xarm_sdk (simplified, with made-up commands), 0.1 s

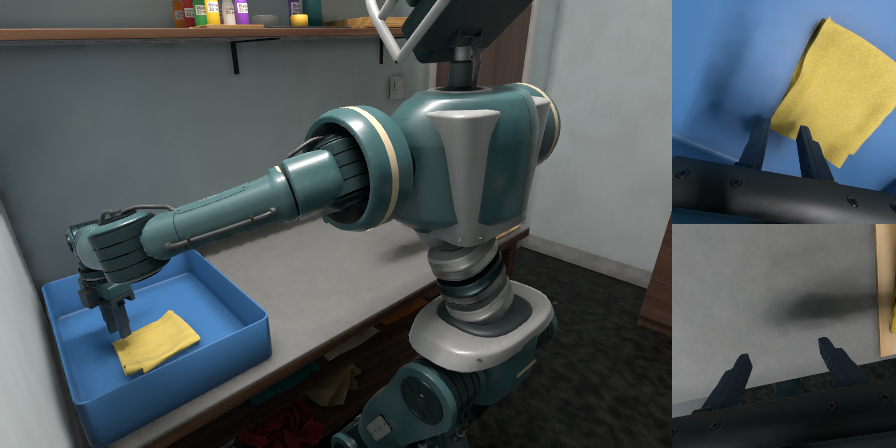R 328 -180 161, 7 -1 -100, 1 -100 1, 79. L 445 532 46, -6 -1 -100, -93 -36 7, 32. Base. Camera -396 584 570, 73 -55 -40, -61 -79 -4
right.set_servo_cartesian([327.8, -180.2, 161.4, 179.5, -4.2, 0.5])
right.set_gripper_position(612)
left.set_servo_cartesian([444.7, 532.0, 46.2, 176.3, 0.7, -68.8])
left.set_gripper_position(247)
base.move(0.0, 0.0, 0.0)

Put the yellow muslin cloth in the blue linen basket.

right.set_servo_cartesian([327.8, -180.2, 161.2, 179.5, -4.2, 0.5])
left.set_servo_cartesian([450.1, 530.0, 50.2, 176.6, 1.3, -61.8])
left.set_gripper_position(286)
